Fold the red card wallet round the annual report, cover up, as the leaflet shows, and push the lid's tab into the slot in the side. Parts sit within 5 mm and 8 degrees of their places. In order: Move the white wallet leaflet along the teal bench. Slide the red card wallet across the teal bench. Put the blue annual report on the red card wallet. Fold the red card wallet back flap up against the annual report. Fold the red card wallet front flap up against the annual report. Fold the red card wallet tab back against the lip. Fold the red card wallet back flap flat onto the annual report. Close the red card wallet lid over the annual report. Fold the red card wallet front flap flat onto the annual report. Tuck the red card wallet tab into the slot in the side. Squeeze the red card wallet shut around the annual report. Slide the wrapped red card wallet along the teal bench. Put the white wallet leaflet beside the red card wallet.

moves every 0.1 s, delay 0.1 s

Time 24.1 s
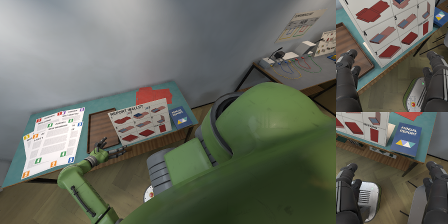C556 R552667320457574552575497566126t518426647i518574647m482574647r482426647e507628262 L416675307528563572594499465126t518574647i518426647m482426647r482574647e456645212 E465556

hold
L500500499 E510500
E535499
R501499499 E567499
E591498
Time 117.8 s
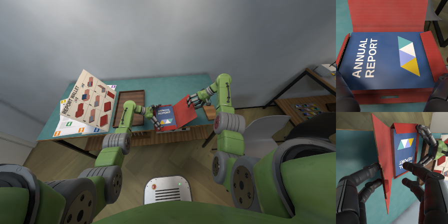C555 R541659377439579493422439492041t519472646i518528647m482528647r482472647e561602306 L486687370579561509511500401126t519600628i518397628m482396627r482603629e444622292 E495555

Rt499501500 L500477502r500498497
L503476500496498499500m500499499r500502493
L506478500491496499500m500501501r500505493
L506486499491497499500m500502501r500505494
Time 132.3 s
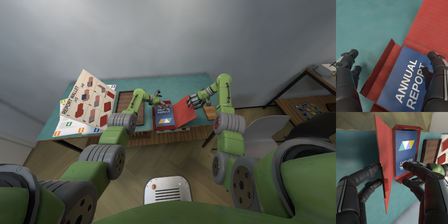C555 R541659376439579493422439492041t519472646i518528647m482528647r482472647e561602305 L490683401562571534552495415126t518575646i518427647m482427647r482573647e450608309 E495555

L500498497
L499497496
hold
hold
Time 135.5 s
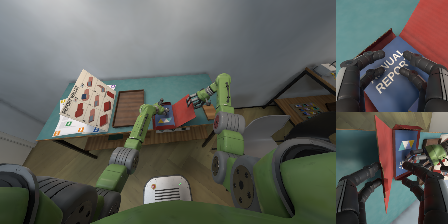C555 R541659376439579493422438492041t519472647i518528647m482528647r482472647e561602306 L491685388538571559579509439021t518523643i518486640m482485641r482515640e455625276 E495555

Lm500469506r500534507
Li500484501r500528503
Lr500524501
Lr500522500
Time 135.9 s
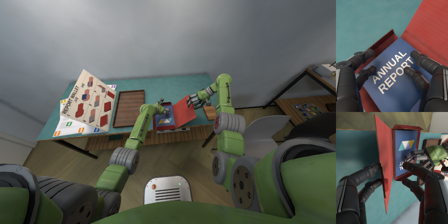C555 R541659376439579493422439492041t519472647i518528647m482528647r482472647e561602306 L492684389538570560579510439069t518543647i518458647m482458647r482535646e455625276 E495555

Rt499500500 Lr500520500
Lr500518500
hold
hold
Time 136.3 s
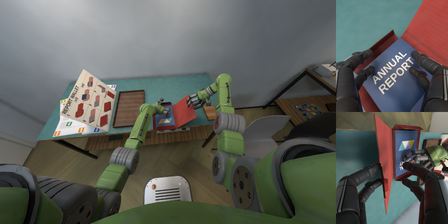C555 R541659376439579493422439492041t518472647i518528647m482528647r482472647e561602306 L492683389538570560579509439072t518544647i518456647m482456646r482546646e455625276 E495555

Rt500501499
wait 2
Rt501501500 Lr500511500
hold
Lr500509500
hold
L500506497t500501500i500499500m500499500
L500498496501501502500
L500489496502502503500t500504500i500497500m500496500r500510500
L500483498502505502500t500509500i500492500m500491500r500513499
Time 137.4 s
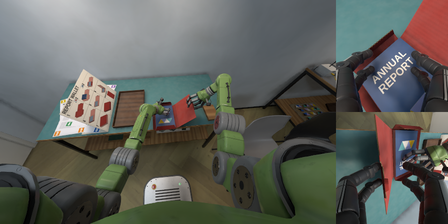C555 R541659376439579493422439492040t519472646i518528647m482528647r482472647e561602306 L491683389538570560579509439073t518544647i518456647m482456646r482548647e455625275 E495555

L500482500502508500500t500514500i500486500m500486500r500507500
L498487500501511499500t500517500i500483500m500483500r500507500
L497490500501514497500t500517499i500482499m500482500r500509500
L496492501501516496500t500517499i500482499m500482499r500513500
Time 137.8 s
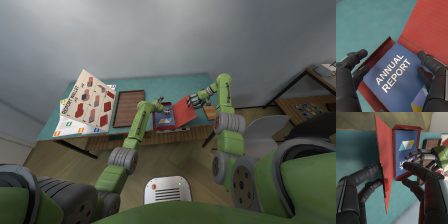C555 R541659376439579493422438492040t519472646i518528647m482528647r482472647e561602305 L492677388544569557571512431101t518559647i518442647m482442647r482563646e454624276 E495555

L496493501501517496500t500515497i500482496m500483496r500516496
Rt500500501 L498496502500516496500t500515493i500483492m500483492r500516492
L499501503500516495500t500516490i500483489m500483489r500517489
L500505505500516494500t500518487i500481488m500481488r500519488
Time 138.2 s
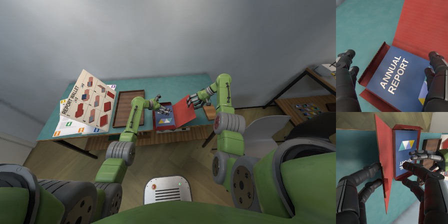C555 R541659376439579493422439492041t519472647i518528647m482528647r482472647e561602305 L491674388560566545553510416126t518579644i518420643m482421643r482580643e451621283 E495555

Rt499501500 L501508505500514493500t500516487i500482488m500482488r500518488
L501505502500508495500t500511490i500488492m500488492
Lt500505495r500505496
hold
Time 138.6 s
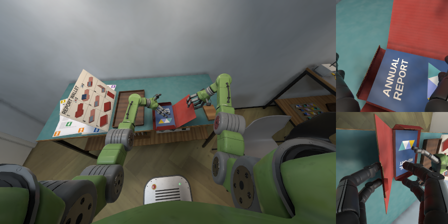C555 R541659376439579493421439492041t518472647i518528647m482528647r482472647e561602305 L492677390573560533537506407126t518599629i518400630m482400630r482601630e448617295 E495555

Rt500500499
hold
L500500500r500501499
L499505500498500500500
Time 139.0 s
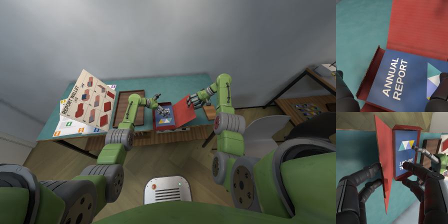C555 R541659376439579493422439492041t518472647i518528647m482528647r482472647e561602305 L492677390573560533537506407126t518601627i518398629m482399629r482601629e448618295 E495555

Rt501501500 L499510499497501499500
L499513499497500499500
L499512499497500499500
L500507498498500499500
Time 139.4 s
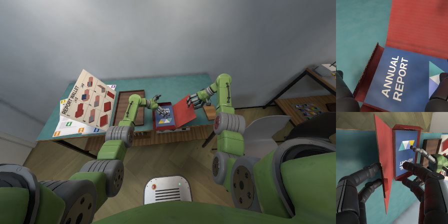C555 R541659376439579493422439492041t519472646i518528647m482528647r482472647e561602305 L492681390574560530536502407126t518601627i518398629m482399629r482601629e448616298 E495555

hold
hold
Rt500501500 L499498499
hold
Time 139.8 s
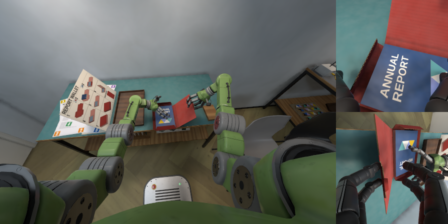C555 R541659376439579493422439492041t519472647i518528647m482528647r482472647e561602305 L492683390575560529536500407126t518601627i518398629m482399629r482601629e447616300 E495555

L499500498
L499506497498501499500
L498511496497502499500
L497508492498503499500
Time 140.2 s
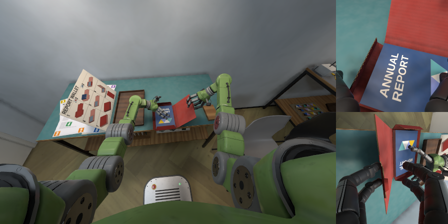C555 R541659376439579493422439492041t519472647i518528647m482528647r482472647e561602305 L492684390575560528536499407126t518601627i518398629m482399629r482601629e447615301 E495555

L498503487499503500500
L499501485500502500500
L499500486501502500500m500498499
Rt499501500 L499502491503501501500
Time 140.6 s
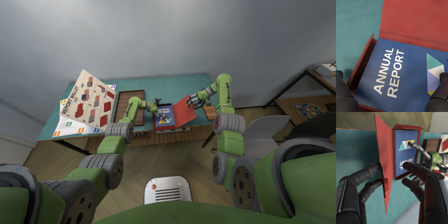C555 R541659376439579493422439492040t519472647i518528647m482528647r482472647e561602305 L491687386576560524532497405126t518601627i518398629m482399629r482601629e447616300 E495555

L499504496503500501500m500499499
L499502496503500500500
L498499495502500500500t500497502i500503502m500504502r500497501
L498498493502499501500t500498502i500504503m500504504r500496503
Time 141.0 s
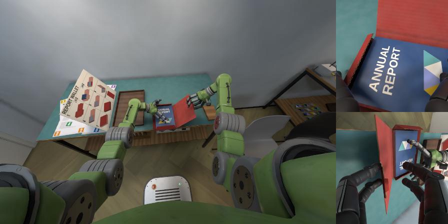C555 R541659376439579493422439492040t518472647i518528647m482528647r482472647e561602305 L491688384576560525531501405126t518601627i518398629m482397628r482601629e447619297 E495555

L498498493503499501500t500493505i500510508m500510508r500490507
L499498493503499501500t500487508i500521513m500521513r500480512
Rt501500500 L499498493t500485509i500524514m500524514r500476514
L499499493502499500500t500483508i500530513m500531513r500467515
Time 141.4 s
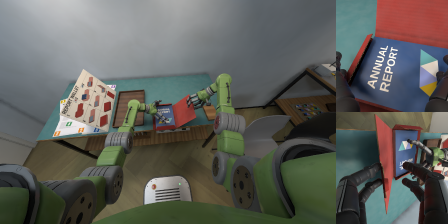C555 R541659376439579493422439492040t518472647i518528647m482528647r482472647e561602305 L490686382574561528533504406126t518593632i518408636m482407636r482595634e447621292 E495555

L499501493t500478511i500532508m500536511r500463512
L499503493501499500500t500506499i500487492m500493495r500504496
Rt500500499 L498504493500499500500t500509499i500480492m500484493r500508496
L498504494500499500500m500476489r500513494
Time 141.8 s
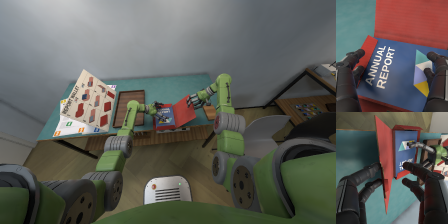C555 R541659377439579493422439492041t519472647i518528647m482528647r482472647e561602306 L490684380574560529534504406121t518574644i518437648m482433647r482575644e447622289 E495555

L498502495m500487493r500509496
L498500496501499500500
Lm500497498
Lm500501501r500501500
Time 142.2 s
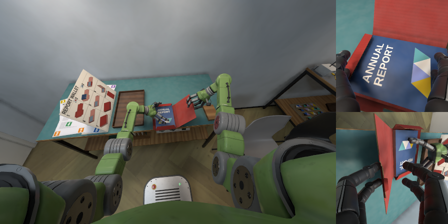C555 R541659376439579493422439492041t519472646i518528647m482528647r482472647e561602305 L489685378574560530535504406126t518585640i518416640m482408636r482588638e447624285 E495555

Lt500496502i500503502m500497497r500497502
Rt500501501 Lm500505503r500493505
Lm500509505r500493504
Lm500511507r500493504
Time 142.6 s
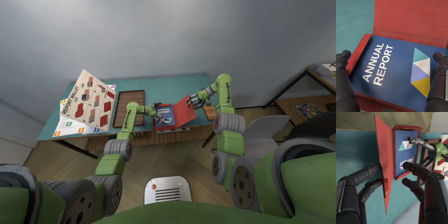C555 R541659376439579493422439492041t519472646i518528647m482528647r482472647e561602305 L489685378574560530535504406126t518583642i518417642m482406634r482589638e447624285 E495555

hold
hold
Lt500501499i500501500m500502501
Lt500498501i500507503m500507504r500490505
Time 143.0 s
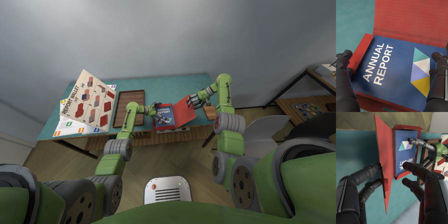C555 R541659376439579493422439492041t519472647i518528647m482528647r482472647e561602306 L489685378574560530535504407126t518581642i518419642m482413639r482586640e447624286 E495555

Lt500493503i500513505m500514506r500483507
Lt500488505i500520507m500521509r500476509
Rt499501499 Lt500489504i500515505m500520508
Lt500507497i500488495m500496499r500502499
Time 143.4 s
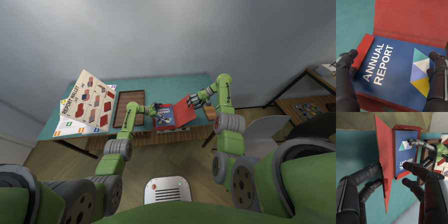C555 R541659376439579493422439492041t519472647i518528647m482528647r482472647e561602306 L489685378574560530535504406126t518577644i518427646m482419642r482581642e447624286 E495555

Lm500489496r500506497
Lm500486494r500508496
Lm500491496r500507497
L500502497m500494497r500506497
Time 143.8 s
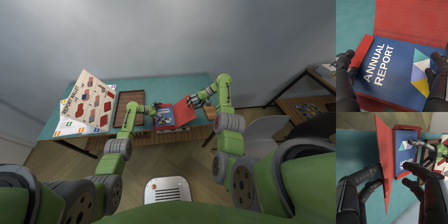C555 R541659376439579493422439492040t518472646i518528647m482528647r482472647e561602306 L489685379574560530535503406126t518580643i518422644m482420643r482578643e447623286 E495555

Lm500497499
Rt501500500 Lm500499500r500503499
Lm500501501
Lm500503501r500501500
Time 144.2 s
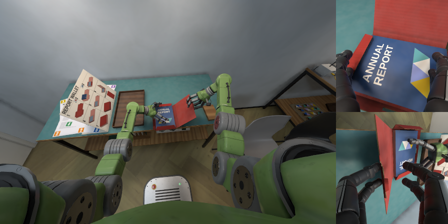C555 R541659376439579493422439492040t518472646i518528647m482528647r482472647e561602305 L489685378574560530535504406126t518582642i518419642m482413640r482584641e447624286 E495555

L500501498500500500500m500504501r500499501
L500502498499500499500m500504501r500498501
L500502498498500499500m500505502
L499501497r500497501
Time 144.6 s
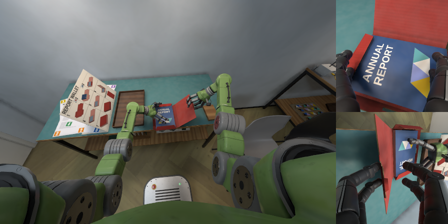C555 R541659376439579493422439492041t519472646i518528647m482528647r482472647e561602305 L489685378574560530535503406126t518582642i518419642m482415640r482585641e447624286 E495555

Rt500501501 L499500496499499500500t500497502i500502502m500505503r500495503
L499500495m500505503
L499499495500499500500t500496502i500506503m500507503r500491504
L499500496t500489504i500518506m500518507r500480507
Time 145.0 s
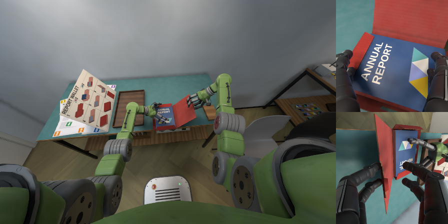C555 R541659376439579493422439492041t519472647i518528647m482528647r482472647e561602305 L489685377574560529536501407126t518581643i518419643m482417641r482582642e447624285 E495555

Lt500484505i500525507m500526508r500472508
Lt500503499i500495498m500499500r500502499
Rt500500499 Lt500507498i500489496m500493498r500505498
Li500486496m500487496r500508497
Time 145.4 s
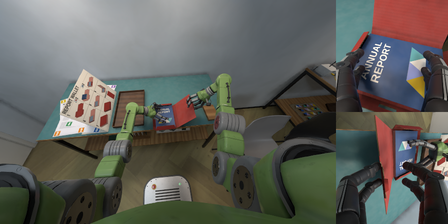C555 R541659376439579493422439492040t519472647i518528647m482528647r482472647e561602306 L489685377574560530537501407116t518569647i518437649m482435648r482570647e447624285 E495555

Lm500495499r500506498
Lm500499500r500505499
Rt499501500 Lr500504499
hold
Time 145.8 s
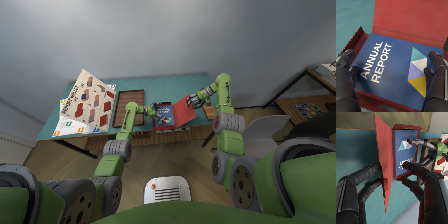C555 R541659376439579493422439492041t519472647i518528647m482528647r482472647e561602305 L489685377574560530537500407126t518577645i518423645m482422645r482578645e447624284 E495555

hold
L500500498501500500500
Lr500500499
Lr500499500
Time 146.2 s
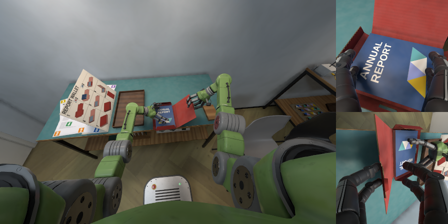C555 R541659376439579493422439492041t518472647i518528647m482528647r482472647e561602305 L489685377574560530537501407126t518577645i518423645m482423645r482579645e447624284 E495555

hold
Rt501501500 L500500499r500499501
Lr500498501
hold
Rt500501499
L500498499r500497501
L500490499
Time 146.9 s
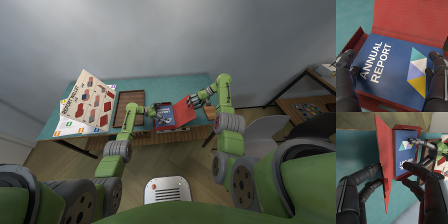C555 R541659376439579493422439492040t519472646i518528647m482528647r482472647e561602305 L489685377574560530537501407126t518577645i518423645m482423645r482579644e447624284 E495555

L500481501500499501500t500497502i500503502m500503502r500495503
L501474506497498503500t500495502i500507502m500507502r500494502
L502473512494497505500t500499501i500502501m500501501r500500501
L502477519494496505500t500499500m500501500r500501500
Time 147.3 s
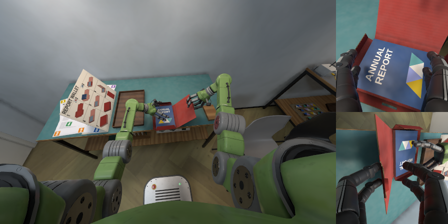C555 R541659376439579493422439492040t518472646i518528647m482528647r482472647e561602305 L489677379571563530539499408126t518574647i518427647m482427647r482573647e447622284 E495555

L501483525494495503500i500498500r500501500
Rt500500501 L500492529495495501500
L498499530497495499500
L498506522m500499500
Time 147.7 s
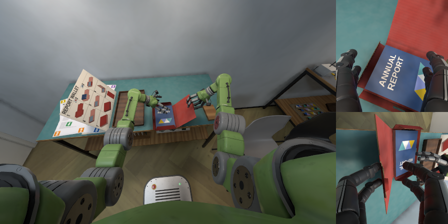C555 R541659376439579493422439492040t518472646i518528647m482528647r482472647e561602305 L489672388567568528544493411126t518574646i518425647m482427646r482574647e448614294 E495555

L498512513499498500500
L499517505
L499517500
L499510498501499500500
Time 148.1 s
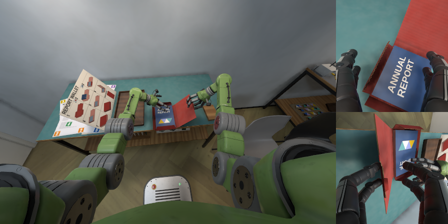C555 R541659376439579493422439492041t518472647i518528647m482528647r482472647e561602305 L489678395567568529547491412126t518574646i518426647m482426646r482574647e448610304 E495555

L499502499
hold
hold
Rt500501499
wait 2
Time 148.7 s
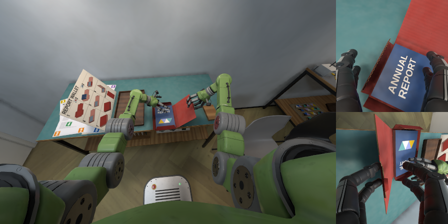C555 R541659376439579493422439492041t518472646i518528647m482528647r482472647e561602305 L489680396567568530548491413126t518574646i518426647m482426646r482574647e448611304 E495555

L499499499
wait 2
L500499498
hold
L500504496
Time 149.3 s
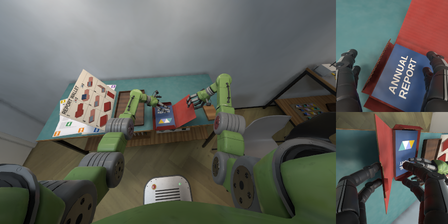C555 R541659376439579493422439492041t518472646i518528647m482528647r482472647e561602305 L489680396567568530548491413126t518574646i518426647m482426646r482574647e448610304 E495555

L500510493499500499500
L500510490498500499500
L500504490
L500499489
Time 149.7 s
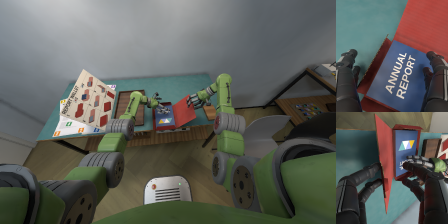C555 R541659376439579493422439492041t518472646i518528647m482528647r482472647e561602305 L489683394567568529548490413126t518574646i518426647m482426646r482574647e448612304 E495555

L501496490
Rt500500501 L501495491
L501495491m500501500
L500495491
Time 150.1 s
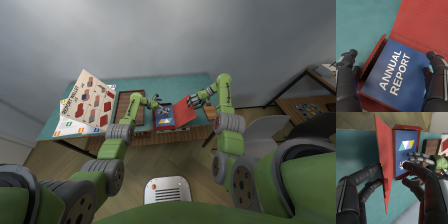C555 R541659376439579493422438492041t518472647i518528647m482528647r482472647e561602305 L490682390567568529548489413126t518574646i518426647m482425646r482574647e448614299 E495555

L500495491
L500496491m500501501
L501497490m500502501
Rt500501499 L501499490
